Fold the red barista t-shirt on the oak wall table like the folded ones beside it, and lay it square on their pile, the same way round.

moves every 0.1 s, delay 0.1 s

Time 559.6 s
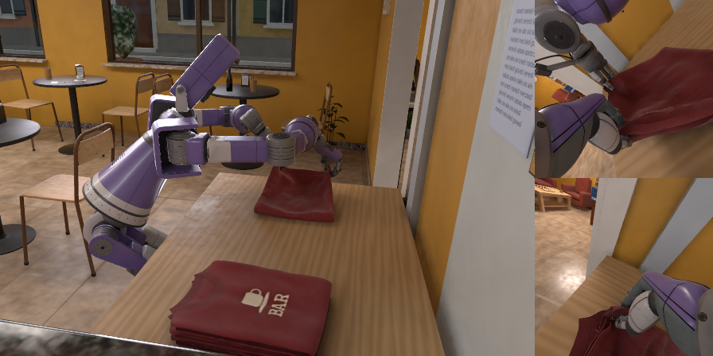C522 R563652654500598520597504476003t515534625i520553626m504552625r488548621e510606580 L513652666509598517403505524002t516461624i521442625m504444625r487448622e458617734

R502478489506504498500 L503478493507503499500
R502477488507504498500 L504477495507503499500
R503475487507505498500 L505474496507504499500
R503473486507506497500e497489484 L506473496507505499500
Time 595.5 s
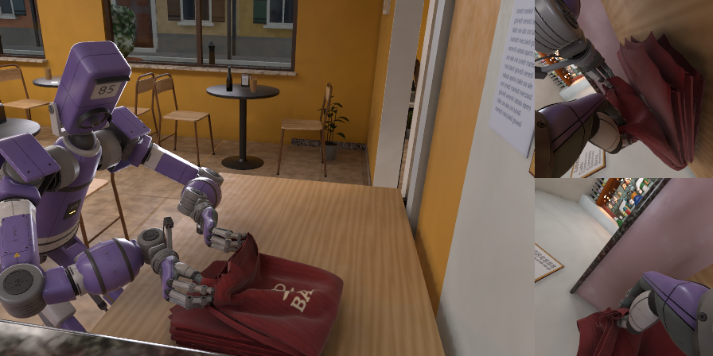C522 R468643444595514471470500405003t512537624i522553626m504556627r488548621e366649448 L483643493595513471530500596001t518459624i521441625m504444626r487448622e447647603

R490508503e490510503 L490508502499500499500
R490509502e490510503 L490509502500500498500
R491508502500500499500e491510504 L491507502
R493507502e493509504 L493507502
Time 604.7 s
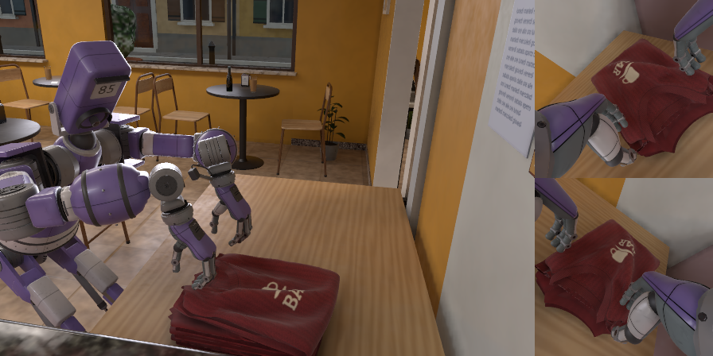C522 R456639454467594508591534478040t515519624i521575625m504575625r487575621e376597442 L471639498469594514414466538041t515481624i521426625m504425625r487425621e453604573

hold
hold
R500502500 L500502500
R500504500 L500504500
R500508499 L500507501
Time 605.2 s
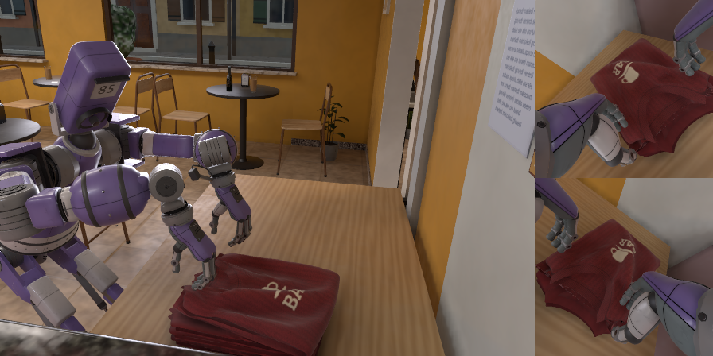C522 R455640454467594508591534478040t515519624i521575625m504575625r487575621e376597442 L471640498468594514414465538041t515481624i521426625m504425625r487425621e453605573

R500510499 L501509501
R500512498 L501512500
R500513498 L500513500
R499514497 L500513500
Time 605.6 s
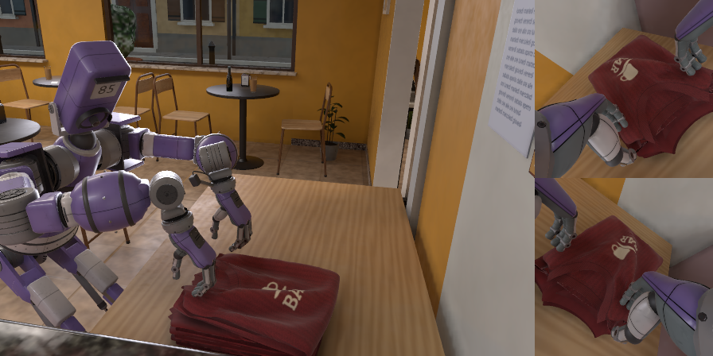C522 R455644454467594508591534478040t515519624i521575625m504575625r487575621e376599441 L471644498468594514414465538041t515481624i521426625m504425625r487425621e454607574

R498514497 L500513501
R498513495 L500513501
R498513494 L501512501
R498513494 L501512500
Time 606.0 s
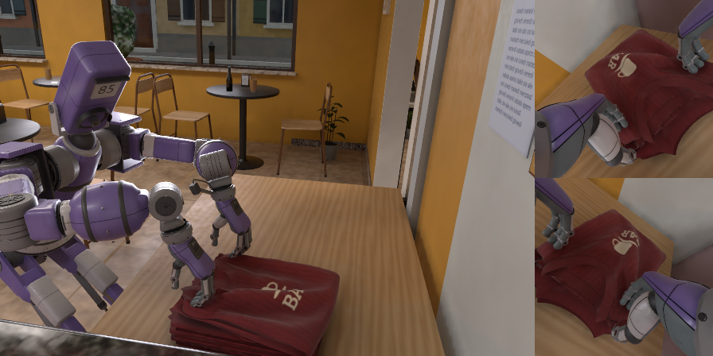C522 R455649452467594508591534478040t515519624i521575625m504575625r487575621e375602440 L471649499468594514414465538041t515481624i521426625m504425625r487425621e454610575

R498511494 L500511500
R498507495 L500508500
R499505497 L500505500
hold
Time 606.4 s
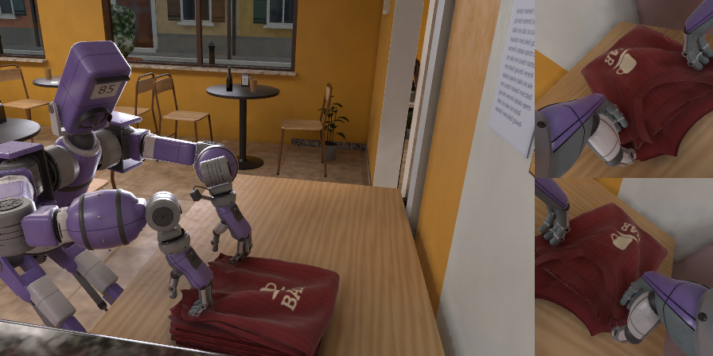C522 R454653450467594508591534478040t515519624i521575625m504574625r487575621e374604440 L472653499468594514414465538041t515481624i521426625m504425625r487425621e454613575

R500501499i500499500 L500501500
hold
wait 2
R500502500 L500502500
R500503500i499500500 L500503500
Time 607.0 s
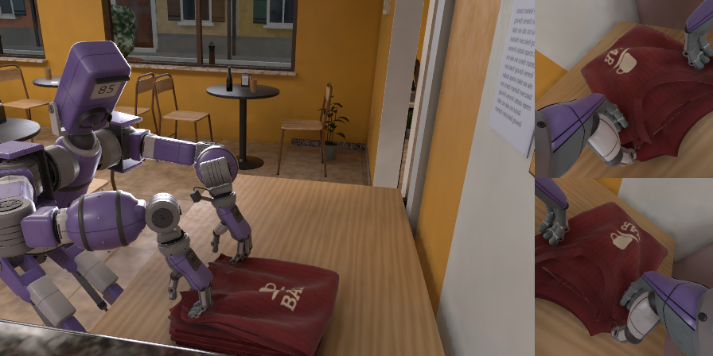C522 R454654450467594508591534478040t515519624i521574625m504574625r487575621e374605439 L472654499468594514414465538040t515481624i521426625m504425625r487425621e454613575

hold
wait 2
R500502500i500501500 L500502500
R500503500 L500503500
Ri501501500
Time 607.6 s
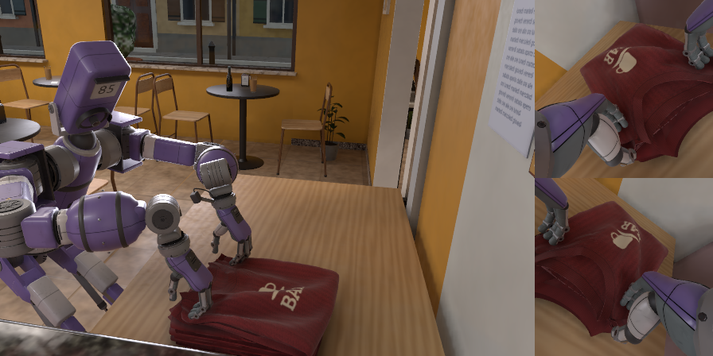C522 R454655450467594508591534478040t515519624i520574625m504574625r487575621e374605439 L472655499468594514414466538040t515481624i521426625m504425625r487425621e454613575

hold
hold
L500502500
L500503500
hold
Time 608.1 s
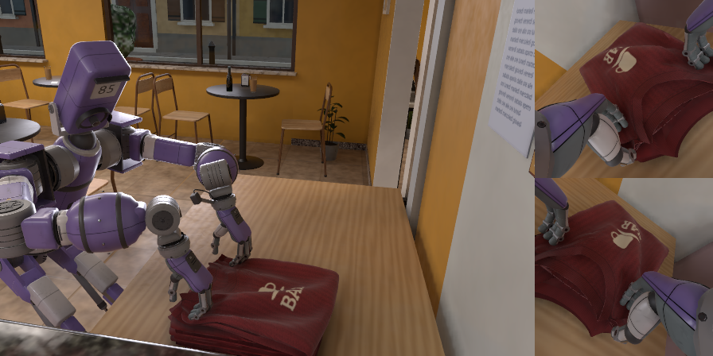C522 R454655450467594508591534478040t515519624i521574625m504574625r487575621e374605439 L472655499468594514414466538040t515481624i521426625m504425625r487425621e454614575

hold
hold
R500502500m500500501
R500503500
R500503500
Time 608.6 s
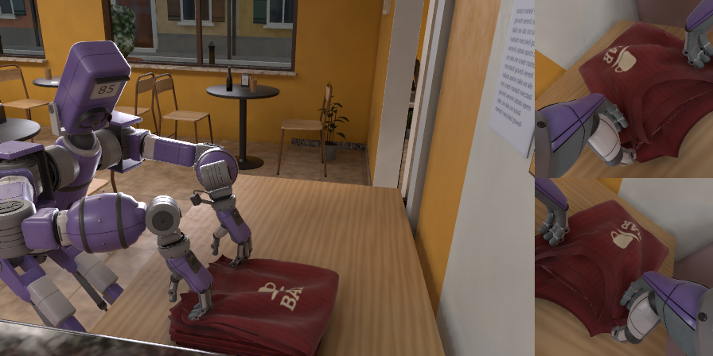C522 R454656450467594508591534478040t515519624i521574625m504575626r487575621e374605439 L472656499468594514414466538040t515481624i521426625m504425625r487425621e454614575

hold
Ri500501501
hold
Rm500500499
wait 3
Ri500500499 Li500499500
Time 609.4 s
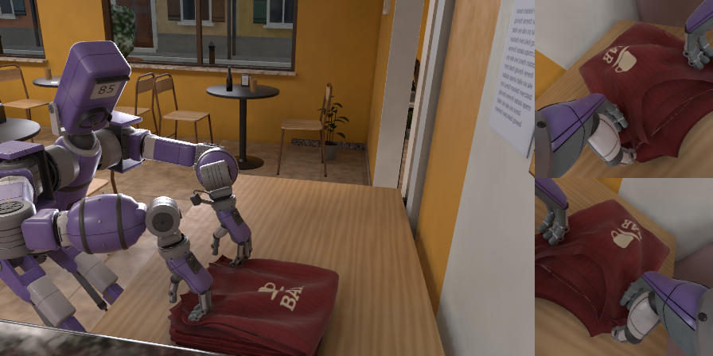C522 R454656450467594508591534478040t515519624i521574625m504574625r487575621e374606439 L472656499468594514414465538041t515481624i521426625m504425625r487425621e454614575

hold
hold
hold
Ri499501500
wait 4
Ri501500501m500500501
hold
hold
L500501500i499500500
R499502500 L500502500
R499502499 L499502500
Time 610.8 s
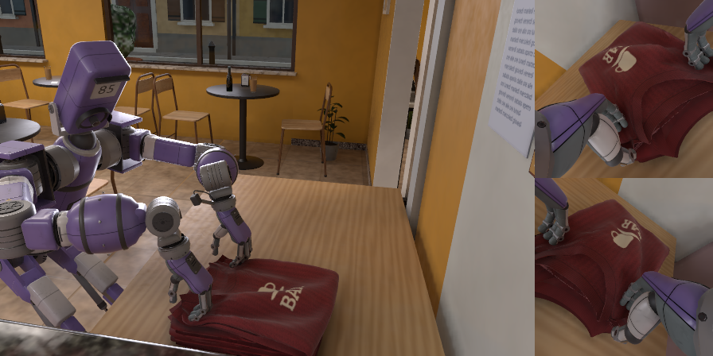C522 R454656450467594508591534478040t515519624i521574626m504574626r487575621e374606439 L472656499468594514414465538041t515481624i521426625m504425625r487425621e454614575

R499502499i500501499m500500499 L499502500
R499501499 Li501500500
R499501499 L499501500
R498501498 L498500501
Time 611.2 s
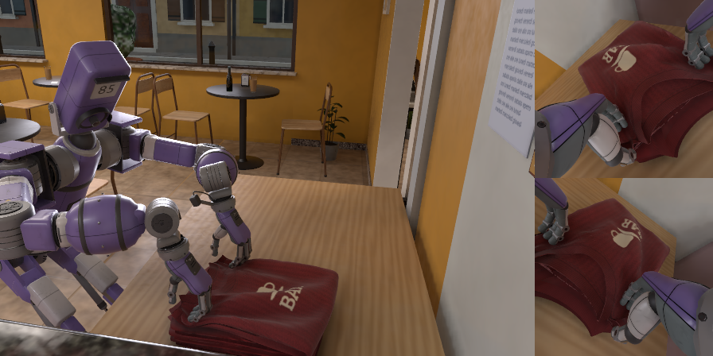C522 R453656449467594508591534478040t515519624i521574625m504574625r487575621e373606439 L471657499468594514414466538040t515481624i521426625m504425625r487425621e454615575

R497501498m499500500 L497500501
R496500498 L496500501
R495500498 L495501501i500500501
R495500497 L495501502e501498504
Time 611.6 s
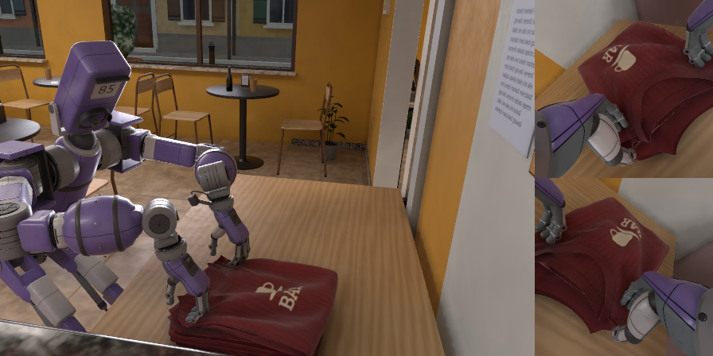C522 R452657449467594508591534478040t515519624i521575625m503574625r487575621e372606439 L470656499468594514414466538040t515481624i521426625m504425625r487425621e454615576

R495500497 L495500502
R495501497i500499501m501500501 L495499502
R495501497 L495500501i500500499
R495500497 L496500501
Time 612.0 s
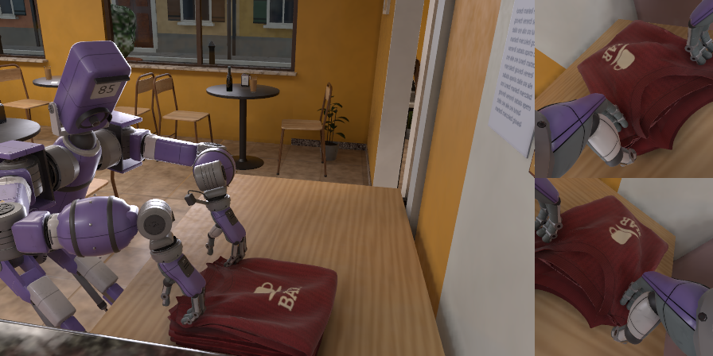C522 R450657447467594508591534478040t515519624i521575626m504575626r487575621e370606438 L468656500468594514414466538041t515481624i521426626m504425625r487425621e454614577

R495500498 L495500501
R496500498 L495500502
R496500498 L496501502
R497500498 L498500501i500501500
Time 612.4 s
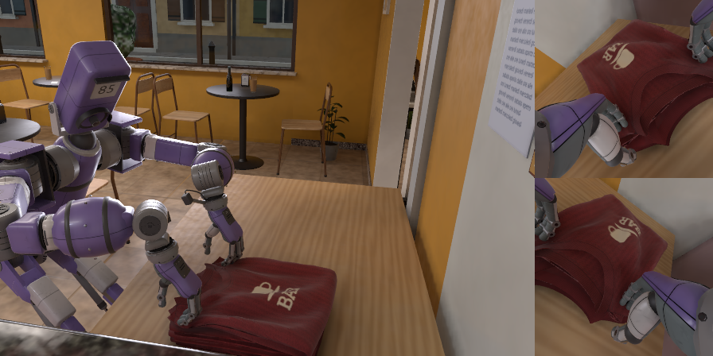C522 R448657447467594508591534478040t515519624i521575626m504575626r487575621e368606437 L466656501468594514414466538041t515481624i521425625m504425625r487425621e455615578

Rm500500499 L498500500
Ri500499499 L499500500
hold
hold
hold
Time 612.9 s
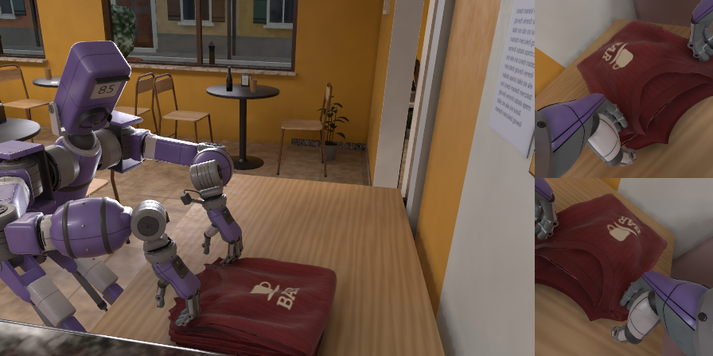C522 R448657446467594508591534478040t515519624i520574625m504574625r487575621e367606437 L465657501468594514414466538041t515481624i521426625m504425625r487425621e455615578

Ri499501500
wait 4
Ri501500501
hold
hold
R500501500 L500501500
R500502500 L500502500
R500503500 L500503500
Re500497500 L500503500
R499501500i500501499 L499502500
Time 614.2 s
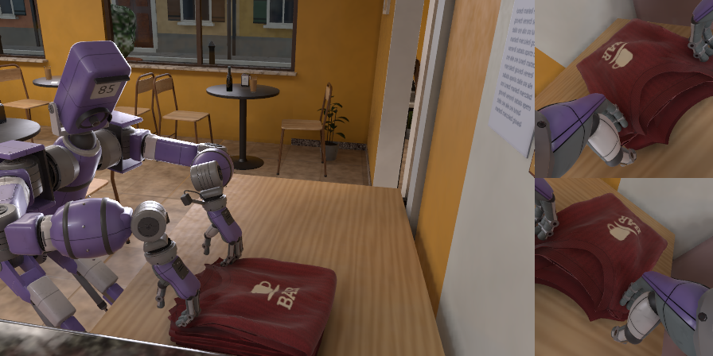C522 R448657446467594508591534478040t515519624i521574626m504574625r487575621e367606437 L465657501468594514414466538041t515481624i521426625m504425625r487425621e455615578

L498501500
R499500499 L497500500i499501500
R499500499 L497500500
R498500499 L496500500
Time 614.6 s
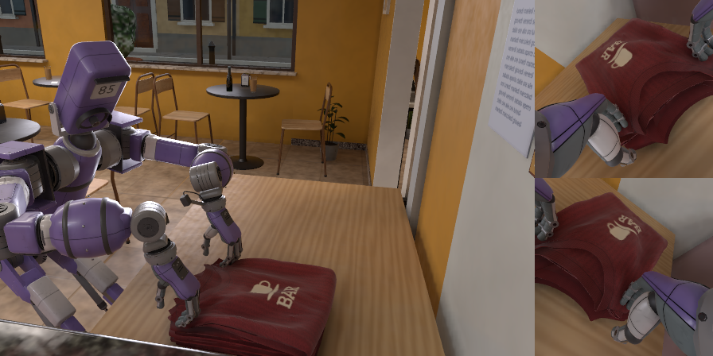C522 R447657446467594508591534478040t515519624i521575625m504574625r487575621e367606437 L465658501468594514414466538041t515481624i521426625m504425625r487425621e455615579

L496501500
R498501499i499500501 L496501500i501501500m500501500
R498501499 L496500500
R498500499 L496500500
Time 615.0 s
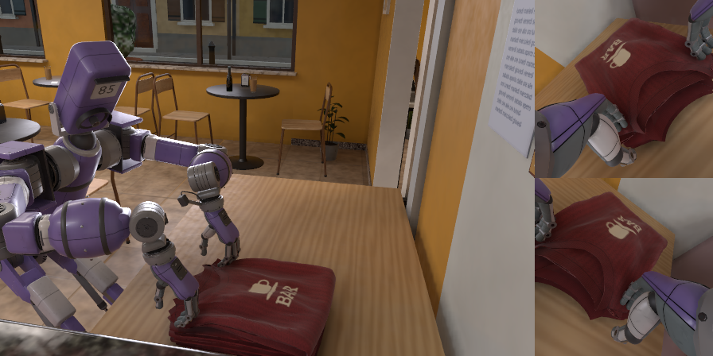C522 R447657446467594508591534478040t515519624i521575625m504574625r487575621e366606436 L463658501468594514414466538040t515481624i520426625m504425625r487425621e455616579

R498500500i500499500 L496500500
hold
L498500500m500499500
hold
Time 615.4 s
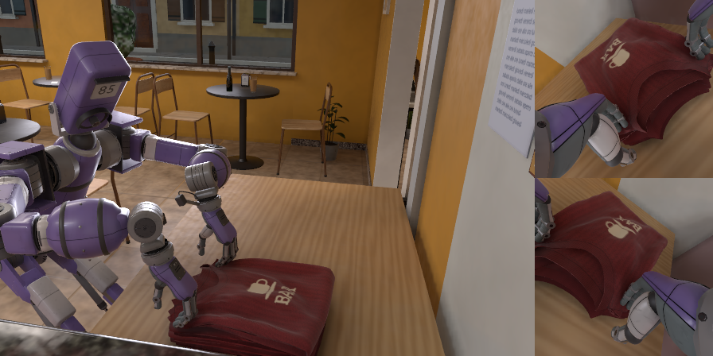C522 R446657446467594508591534478040t515519624i521575626m504574625r487575621e366606436 L462658501468594514414466538040t515481624i521426625m504426625r487425621e455616579

hold
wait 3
R499500499
Ri501499499
R500500500
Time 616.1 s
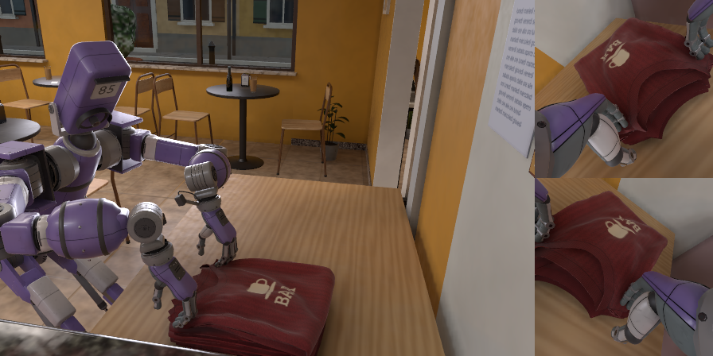C522 R446657446467594508591534478040t515519624i521574626m504574625r487575621e366606436 L462658501468594514414466538040t515481624i521426625m504425625r487425621e455616579

hold
hold
hold
R500498500 L500498500
R500495500i499501501 L500496500
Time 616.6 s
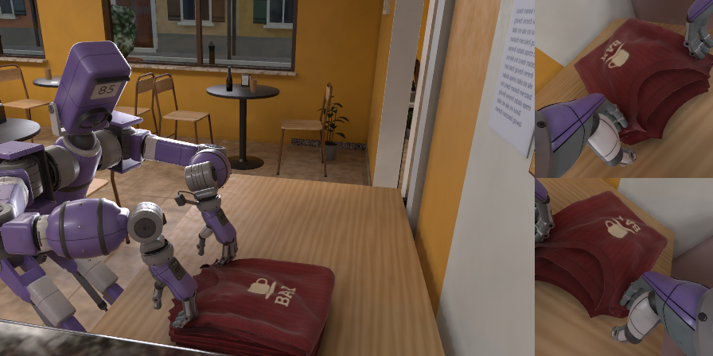C522 R446657446467594508591534478040t515519624i522573625m504574625r487575621e366606436 L462658501468594514414466538040t515481624i521426625m504425625r487425621e455616579

R500490500 L500491500
R500487500 L500487500
R500483500 L500483500
R500481500 L500480500i500499500
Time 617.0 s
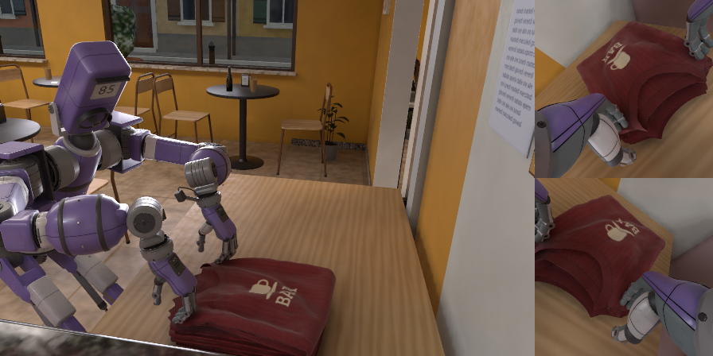C522 R446654446467594508591534478040t515519624i521575626m504574625r487575621e366605436 L462654501468594514414465538040t515481624i521426625m504425625r487425621e455614578

R500480500 L500479500i500499500
R500480500 L500479500e500486499
R500479500 L500479500
R500479500 L500480500
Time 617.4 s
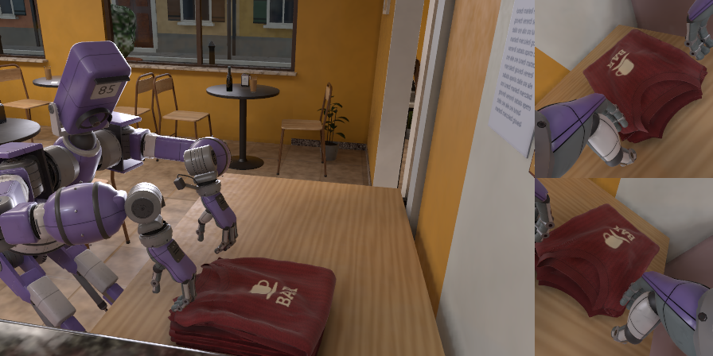C522 R446646446467594508591534478040t515519624i521574626m504574625r487575621e366602436 L462646501468594514414466538041t515481624i521426625m504425625r487425621e455609577

R500479500e502488502 L500479500
R500481500 L500480500
R500482500 L500482500
R500485500 L500485500
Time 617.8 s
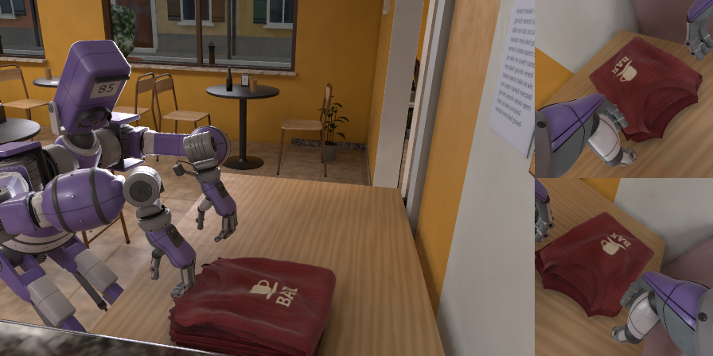C522 R446637446467594508591534478040t515519624i521574626m504574625r487575621e367598437 L462637501468594514414466538041t515481624i521426625m504425625r487425621e454604577

R500489500 L500489500
R500493500 L500493500
R500497500 L500497500
hold
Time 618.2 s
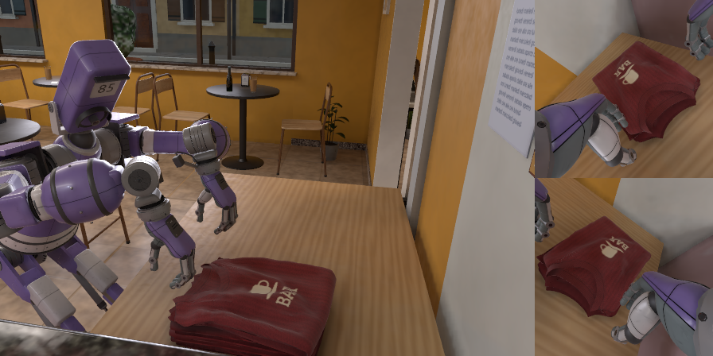C522 R446632446467594508591534478040t515519624i521574626m504574625r487575621e368596438 L462632501468594514414465538041t515481624i521426625m504425625r487425621e454602576

hold
R500499501t500497500i500503500m500503501r500503500 L499499501t500503500i500497500m500497500r500497500
R499498501t500492500i500508500m500508501r500508500 L498498502500500499500t500508500i500492500m500492500r500491500e501495504
R497496502499500499500t500487500i500513500m500513500r500513500e496498499 L497497503499499498500t500513500i500487500m500487500r500486500e501491506
R495495503499500498500t500484500i500516500m500516500r500516500 L496495504t500516500i500484500m500484500r500484500e501491507
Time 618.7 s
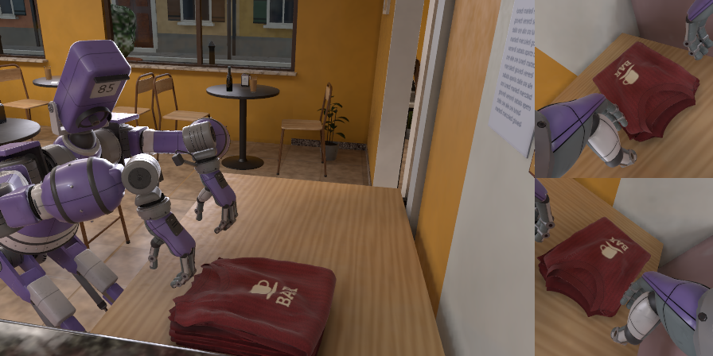C522 R446632446467594508591534478047t515516624i521578626m504578626r487578621e368596438 L461632501469594514414466538047t515484624i521422625m504422625r487422621e454601576

R495491505499500497500t500482500i500517500m500517500r500517500e492493497 L495491505499500498500t500518500i500483500m500483500r500483500e501490508
R493494506500500498500t500483499i500516499m500517500r500516500 L493493507499500498500t500517499i500483499m500483500r500484500
R494489506500500497500t500487498i500511498m500513499r500509500 L493489507498500497500t500512498m500488499r500491500
R492493506500500497500r500506500 L492493508499500497500i500495499m500493500r500493500e501491510
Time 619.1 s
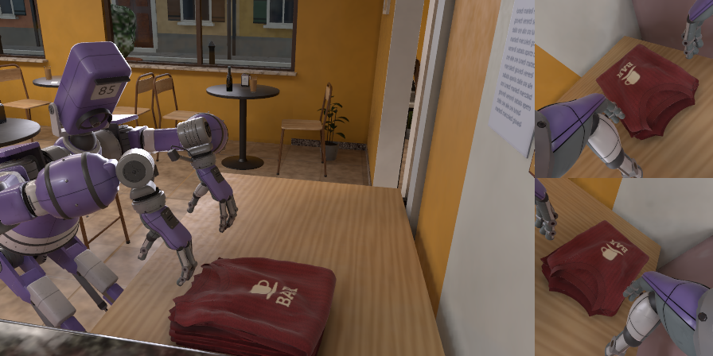C522 R444629448470595507593531478091t515494625i521600626m504599626r487600622e365594437 L460629503472595512413469538091t515506624i521399625m504400626r487400622e454597579

R493491506499500496500r500504500 L492491507499500497500e500488509
R492491506499500497500t500499500 L492491507499500497500m500499500e499487510
R493490506500500497500 L492490507499500497500
R493491506500500497500 L493492507499500497500
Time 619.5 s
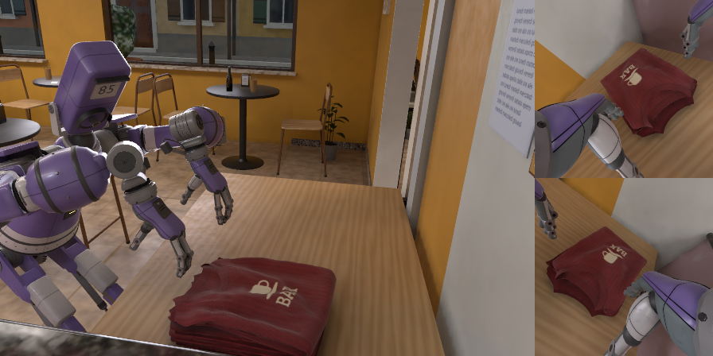C522 R441625450475597506594526477096t515487623i521602625m504606625r487607622e361594436 L457625506476597510411474538096t515512623i521395624m504393626r487393622e455593584

R493491506499500497500 L493491507499500497500
R492491506499500497500 L492490508e498488509
R493491507500500497500 L492491507499500498500e497485509
R493491506500500497500 L493491507499500497500e497486509
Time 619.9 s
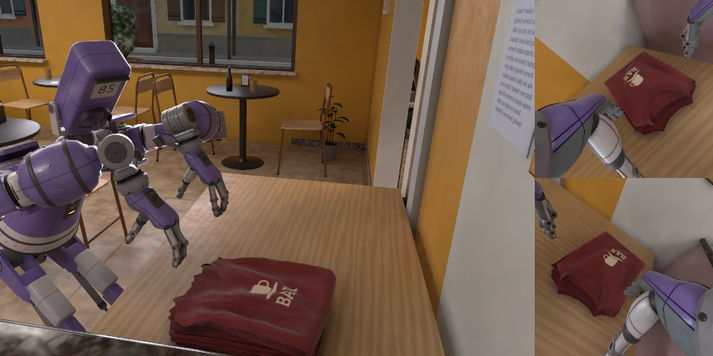C522 R438622453479598505595522477096t515488623i521602625m504607625r487607622e357593435 L454622510480598509410478539096t515512623i521395624m504393625r487393622e454590587

R494492505 L494492506499500497500e498491507
R495494504500500499500 L495494505
R497496503500500499500 L497496503500500499500
L498498501
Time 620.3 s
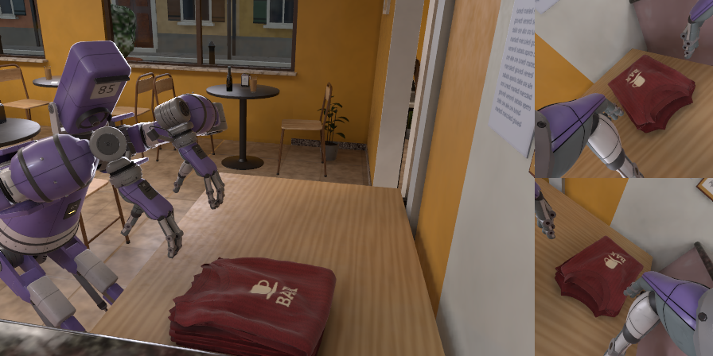C522 R436618455482598504596518477096t515488623i521602625m504607625r487607622e355592435 L451618512483598507410482539096t515512623i521395624m504393625r487393622e453585590

R499499500 L499499501
hold
L500500500
hold
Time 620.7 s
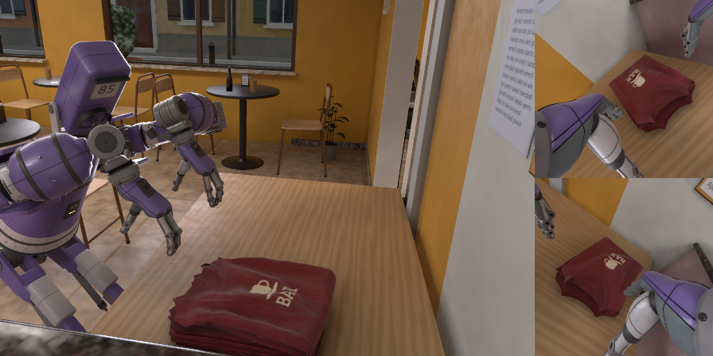C522 R435618456483598504596518477096t515488623i521602625m504607625r487607622e354592435 L451618513484598507410482539096t515512623i521395624m504393625r487393622e453585590

hold
hold
hold
hold
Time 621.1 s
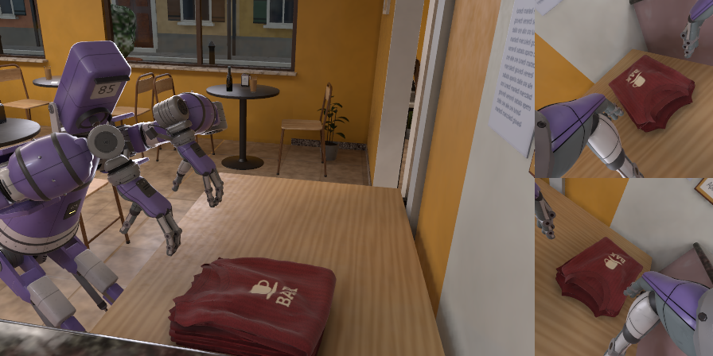C522 R435618456483598504596518477096t515488623i521602625m504607625r487607622e354592435 L451618513484598507410482539096t515512623i521395624m504393625r487393622e453585590

hold
hold
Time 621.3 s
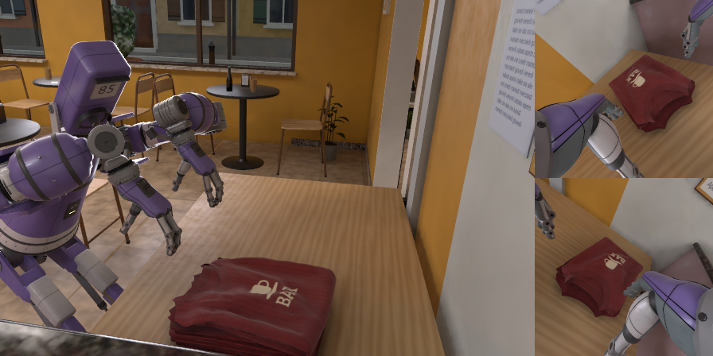C522 R435618456483598504596518477096t515488623i521602625m504607625r487607622e354592435 L451618513484598507410482539096t515512623i521395624m504393625r487393622e453585590

hold
hold
hold
hold
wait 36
done
